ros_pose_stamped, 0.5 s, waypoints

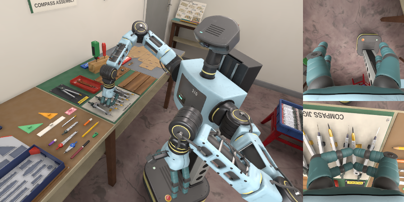R 429 -283 31, -1 -1 -100, 71 70 -2, 0, tips 19 -8 108, 19 7 107, -19 7 107, -19 -8 108. L 370 291 207, 0 0 -100, 0 -100 0, 112, tips 19 66 131, 19 -66 131, -19 -66 131, -19 66 131. Base. Camera 597 520 731, -37 -69 -62, -91 39 11
right_pose: {position: {x: 0.4292, y: -0.2826, z: 0.0313}, orientation: {x: -0.385, y: -0.923, z: 0.007, w: 0.003}}
right_gripper: {position: 0.0000}
right_thumb: {thumb_x: 0.0186, thumb_y: -0.0080, thumb_z: 0.1079}
right_index: {index_x: 0.0186, index_y: 0.0069, index_z: 0.1067}
right_middle: {middle_x: -0.0186, middle_y: 0.0068, middle_z: 0.1070}
right_ring: {ring_x: -0.0186, ring_y: -0.0080, ring_z: 0.1079}
left_pose: {position: {x: 0.3703, y: 0.2907, z: 0.2074}, orientation: {x: 1.000, y: -0.001, z: 0.002, w: 0.000}}
left_gripper: {position: 0.1117}
left_thumb: {thumb_x: 0.0186, thumb_y: 0.0661, thumb_z: 0.1311}
left_index: {index_x: 0.0186, index_y: -0.0664, index_z: 0.1310}
left_middle: {middle_x: -0.0186, middle_y: -0.0661, middle_z: 0.1310}
left_ring: {ring_x: -0.0186, ring_y: 0.0661, ring_z: 0.1310}
base: {forward: 0.0000, left: 0.0000, turn_left: 0.000}

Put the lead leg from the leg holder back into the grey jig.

right_pose: {position: {x: 0.4354, y: -0.2775, z: 0.0279}, orientation: {x: -0.381, y: -0.924, z: 0.000, w: -0.001}}
right_thumb: {thumb_x: 0.0186, thumb_y: -0.0060, thumb_z: 0.1069}
right_index: {index_x: 0.0186, index_y: 0.0039, index_z: 0.1057}
right_middle: {middle_x: -0.0186, middle_y: 0.0043, middle_z: 0.1056}
right_ring: {ring_x: -0.0186, ring_y: -0.0040, ring_z: 0.1059}
left_pose: {position: {x: 0.3690, y: 0.2900, z: 0.2081}, orientation: {x: 1.000, y: -0.001, z: 0.003, w: 0.000}}
left_index: {index_x: 0.0186, index_y: -0.0661, index_z: 0.1310}
base: {forward: 0.0000, left: -0.0001, turn_left: 0.000}
